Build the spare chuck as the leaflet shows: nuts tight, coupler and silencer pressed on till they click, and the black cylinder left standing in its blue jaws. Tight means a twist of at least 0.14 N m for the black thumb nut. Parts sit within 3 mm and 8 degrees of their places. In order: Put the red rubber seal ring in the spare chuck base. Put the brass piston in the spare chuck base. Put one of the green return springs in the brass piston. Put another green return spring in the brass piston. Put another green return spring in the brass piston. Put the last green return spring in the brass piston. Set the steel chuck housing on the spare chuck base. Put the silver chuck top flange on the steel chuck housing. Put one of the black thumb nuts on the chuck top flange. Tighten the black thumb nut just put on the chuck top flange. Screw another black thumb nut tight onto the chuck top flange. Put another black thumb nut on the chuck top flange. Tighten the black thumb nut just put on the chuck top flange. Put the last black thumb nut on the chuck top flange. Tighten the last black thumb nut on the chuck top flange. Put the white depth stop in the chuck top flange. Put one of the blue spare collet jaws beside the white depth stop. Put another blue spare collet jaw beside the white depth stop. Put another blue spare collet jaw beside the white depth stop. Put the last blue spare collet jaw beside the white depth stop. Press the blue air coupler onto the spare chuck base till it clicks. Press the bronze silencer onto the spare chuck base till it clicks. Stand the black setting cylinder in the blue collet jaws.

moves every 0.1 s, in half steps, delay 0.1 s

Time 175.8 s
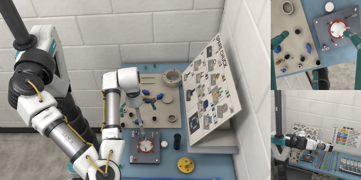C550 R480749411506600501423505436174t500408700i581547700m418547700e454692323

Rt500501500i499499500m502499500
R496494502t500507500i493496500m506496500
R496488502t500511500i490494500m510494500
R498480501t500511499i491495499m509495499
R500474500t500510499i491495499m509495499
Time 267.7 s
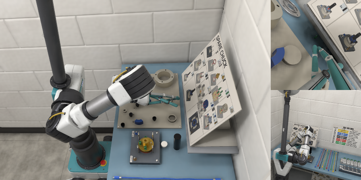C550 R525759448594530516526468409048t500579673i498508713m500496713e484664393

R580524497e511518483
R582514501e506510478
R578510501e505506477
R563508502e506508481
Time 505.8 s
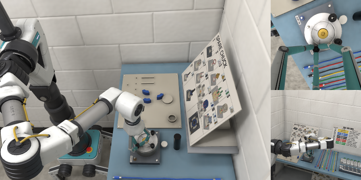C550 R476751380499600501560501420014t500488698i512506699m489507699e406654325

hold
R498494501499502498500
hold
hold
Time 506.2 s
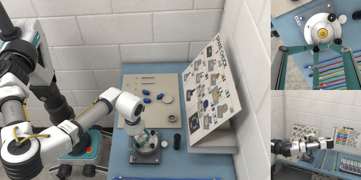C550 R476751380500600501559501419014t500488698i512506699m489507699e406654325

hold
R498498501500500500500
hold
hold
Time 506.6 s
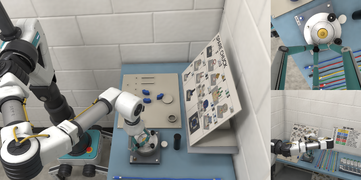C550 R476751380500600501559500419014t500488698i512507699m489507699e406654325

hold
R498498501500500500500
hold
hold
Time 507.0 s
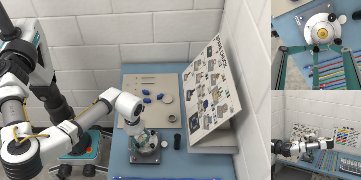C550 R476751380500600501559501419014t500488698i512507699m488506699e406654325

hold
Rm527482486
R498496501t500511496i481495493m515490493
R498494501t500501500i498499500m502499500
R498492501498502501500t500499500i501500500m499500500
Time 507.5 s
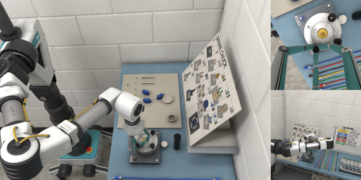C550 R476751380500600501559501419014t500487698i512507699m488506699e406654325

Rt500499500i501501500m499500500
Rt500499499i501502499m498501499
Rt500499499
Rt500493500i506504500m494504500
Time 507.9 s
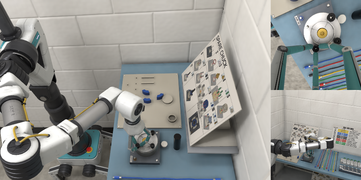C550 R476750380500600500559500419019t500484699i514508699m486507699e406654325

Rt500492501
Rt500495501m496503501
hold
Ri501500500
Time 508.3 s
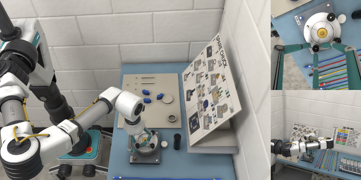C550 R476750379500600500559500419034t500477699i520512699m480512700e406654325

hold
R497490504
R498474508
R499462519500496500500
R499460539500486500500t500499500
R497470561500470500500
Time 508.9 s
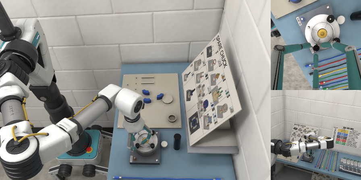C550 R476747381500600500559500420034t500477699i521512699m480512700e406653325

R496484577500454500500
R498496583500440500500e545486528
R498504583500432500500
R497508579500428500500
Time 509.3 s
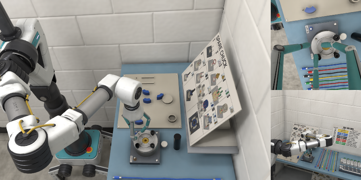C550 R476744393500600500579500438035t500476699i521512699m480512700e413651329

R495508575500426500500
R497506570502426499500
R495506566500426500500e536496528
R497506565500428500500e537496530
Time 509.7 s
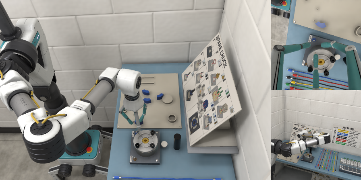C550 R476746405500600500597500477035t500476699i521512699m480512700e421650335

R496506564500428500500e535496531
R499506564500428500500e535498531
R498506563500428500500
R497504565500428500500
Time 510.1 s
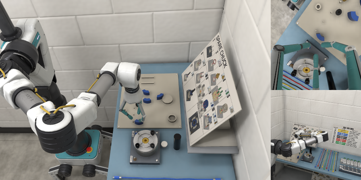C550 R476747414500600500599500514035t500476699i521512699m480512700e428649341

R497506565500426500500
R496506568500426500500
R496506568500426500500e536502542
R496508573500428500500e538498550
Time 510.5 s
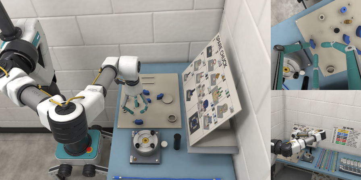C550 R476749427500600499581500559035t500476699i521512699m480512700e435649348

R496508577500428500500
R497512582500430500500
R497516582500436500500
R496524573500450500500
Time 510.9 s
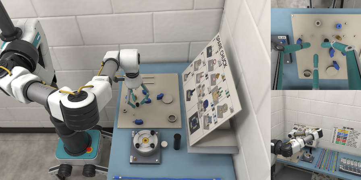C550 R475750438500600499554501584035t500476699i521512699m480512700e442649358

R496532552500468500500
R497530529
R497520511
hold
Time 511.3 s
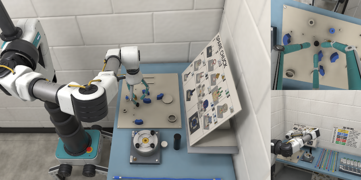C550 R475756448500600499533501594035t500476699i521512699m480512700e448652366

R496500502502500499500
hold
hold
R497508504
